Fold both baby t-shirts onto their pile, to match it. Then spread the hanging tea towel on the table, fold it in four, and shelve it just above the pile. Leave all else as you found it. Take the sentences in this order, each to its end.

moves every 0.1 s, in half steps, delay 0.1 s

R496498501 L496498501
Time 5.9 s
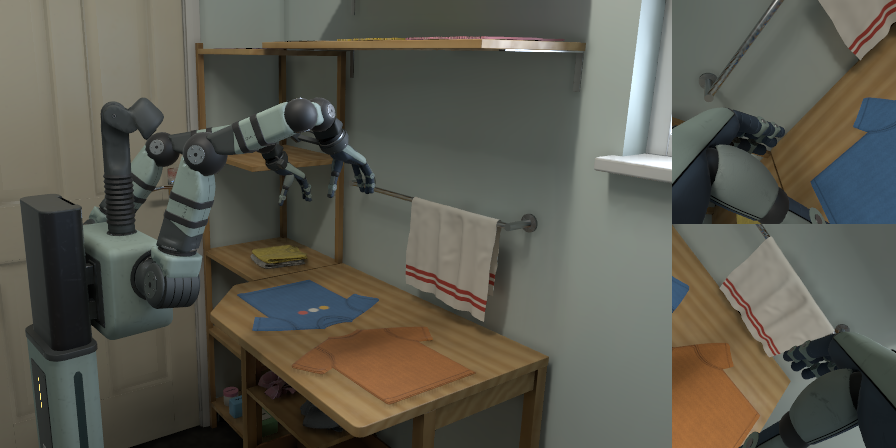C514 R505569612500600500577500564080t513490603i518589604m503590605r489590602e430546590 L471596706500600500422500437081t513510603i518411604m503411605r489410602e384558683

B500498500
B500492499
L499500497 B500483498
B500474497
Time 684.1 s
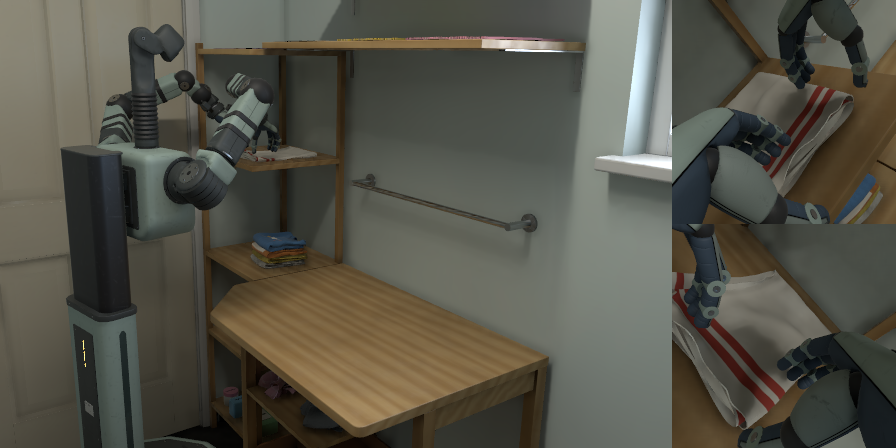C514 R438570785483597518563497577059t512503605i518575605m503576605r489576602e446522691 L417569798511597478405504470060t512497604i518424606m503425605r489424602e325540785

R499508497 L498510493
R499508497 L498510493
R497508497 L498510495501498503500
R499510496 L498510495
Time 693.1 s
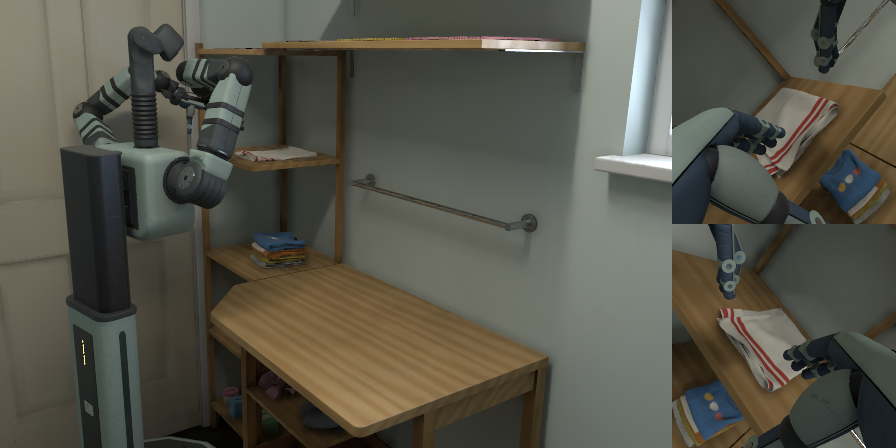C514 R412554764496596527557480580080t512489603i518590604m503590605r489590602e435509676 L392554789526596489408520466081t513510603i518412605m503411605r489410602e302545778

B481499500
B465497500
B453497500
B448497500
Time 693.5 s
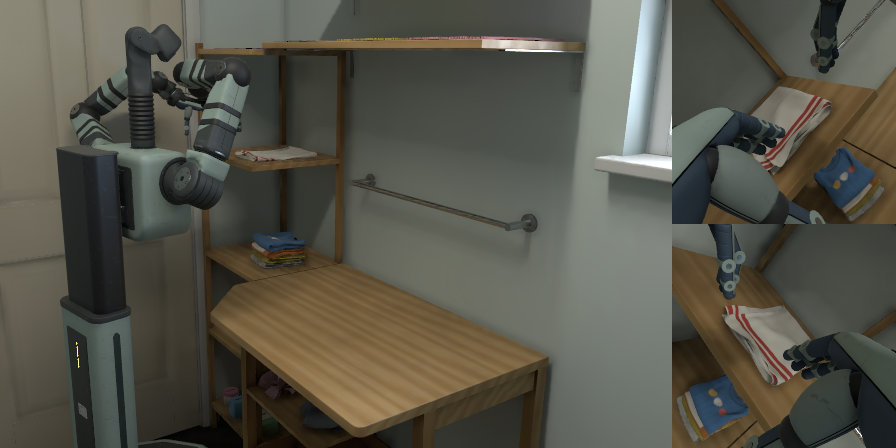C514 R409555760496596527557481580080t512489603i518590604m503590605r489590602e430508670 L389555785525596488408520466081t513510603i518412605m503411605r489410602e297545772

B451497500
B461497500
B477498500
hold
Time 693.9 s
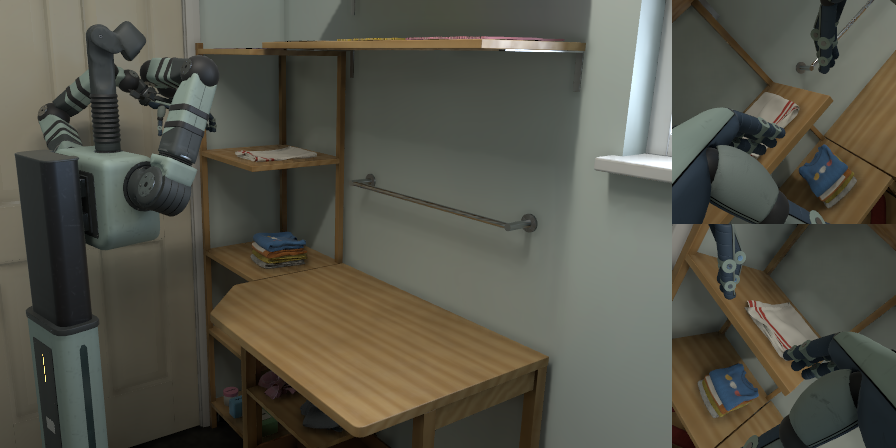C514 R393553741497596528557479579080t512489603i518590604m503590605r489590602e417509655 L373553766526596489408521466081t513510603i518412605m503411605r489410602e284545757

hold
hold
hold
hold
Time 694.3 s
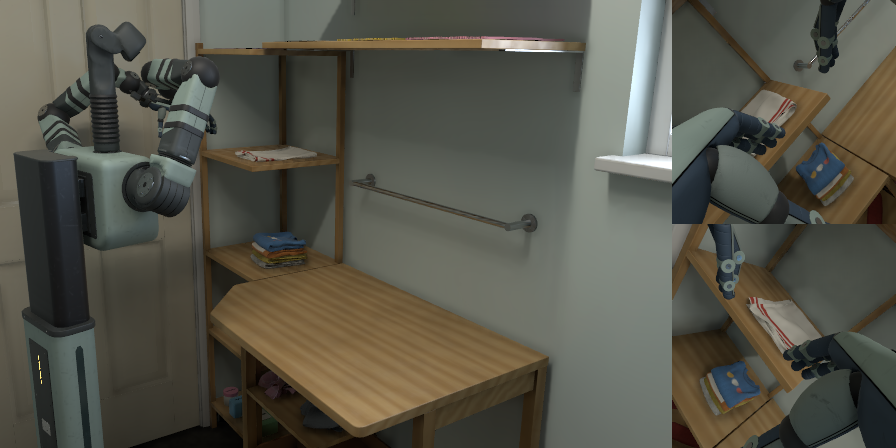C514 R394554743496596527557480580080t512489603i518590604m503590605r489590602e417509654 L375555767525596488408520466081t513510603i518412605m503411605r489410602e283545756

hold
hold
hold
hold
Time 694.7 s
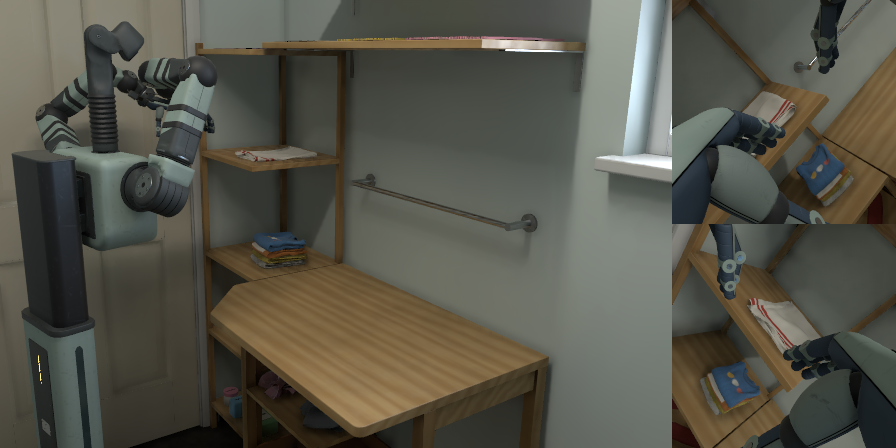C514 R393554741496596527557479580080t512489603i518590604m503590605r489590602e416509653 L373554766526596489408521466081t513510603i518412605m503411605r489410602e283545756

hold
hold
hold
hold
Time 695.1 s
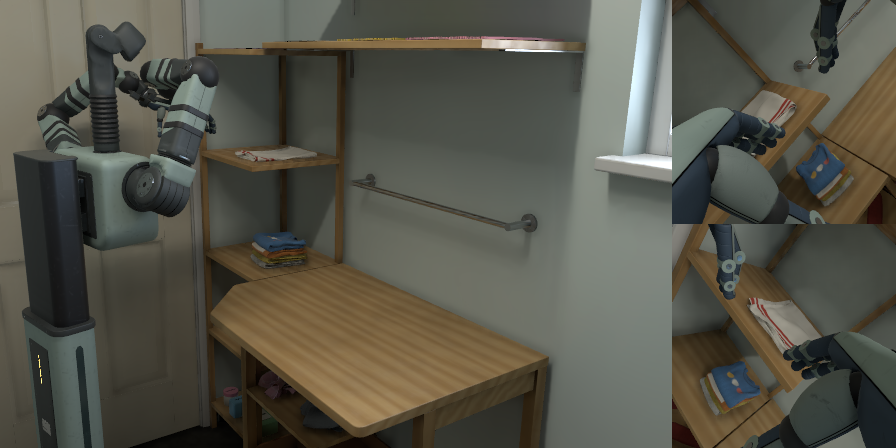C514 R393554742496596527557480580080t512489603i518590604m503590605r489590602e416509654 L374555766526596489408520466081t513510603i518412605m503411605r489410602e283545756

hold
hold
hold
hold
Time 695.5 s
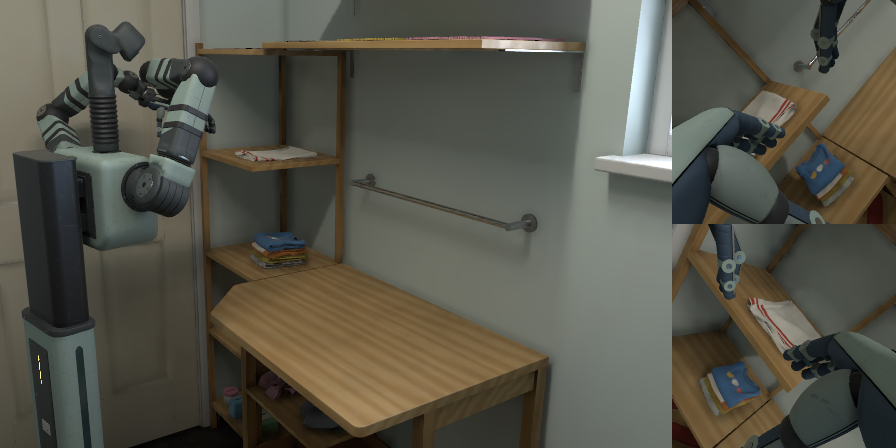C514 R393554742496596527557480580080t512489603i518590604m503590605r489590602e416509654 L374554766526596489408520466081t513510603i518412605m503411605r489410602e283545756

hold
hold
hold
hold
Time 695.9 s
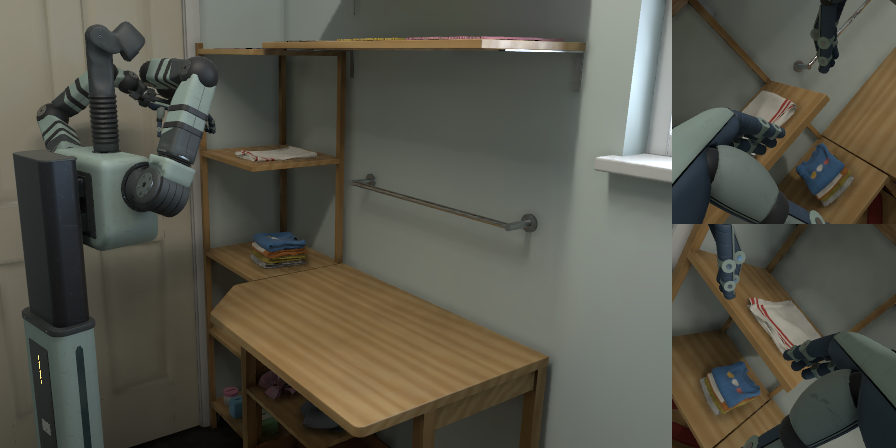C514 R393554742496596527557480580080t512489603i518590604m503590605r489590602e416509654 L374554766526596489408520466081t513510603i518412605m503411605r489410602e283545756

hold
hold
hold
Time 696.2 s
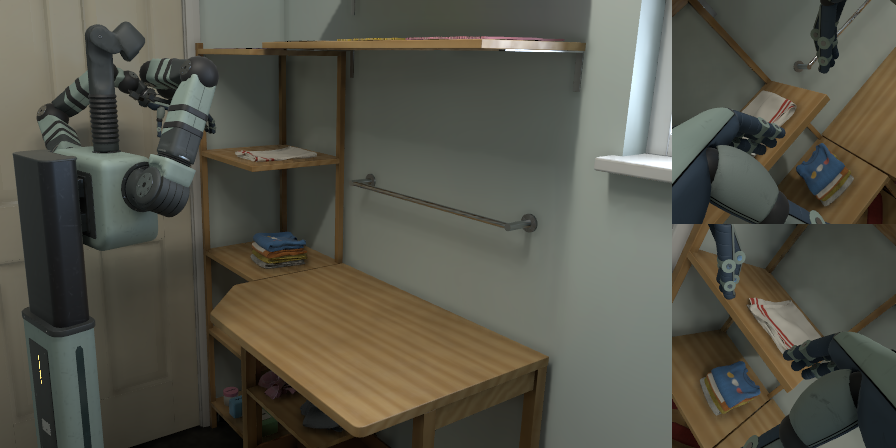C514 R393554742496596527557480580080t512489603i518590604m503590605r489590602e416509654 L374554766526596489408520466081t513510603i518412605m503411605r489410602e283545756

hold
hold
hold
hold
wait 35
done
